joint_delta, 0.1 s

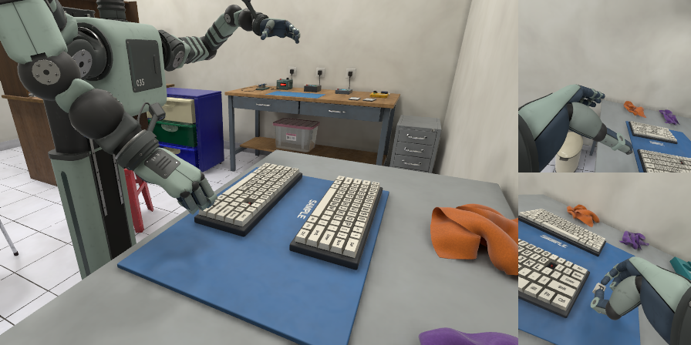R joints 156 39 -36 129 -25 14 -24, 423 -356 71, 17 41 -90, 93 -37 1, 5, tips 14 25 91, 15 49 92, 6 37 60, -8 34 53. L joints 150 92 64 130 42 -9 -3, 446 222 343, 22 -88 -42, -98 -20 -9, 81, tips 13 10 103, 18 -89 104, 3 -89 105, -11 -90 102. Torso joints 686. Base. Camera 620 -776 311, -21 90 -37, 97 23 0

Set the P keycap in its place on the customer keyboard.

R475500509458460416447497t500502499i500499500m500500501r500500500 L500501500501500500500500 B500500500
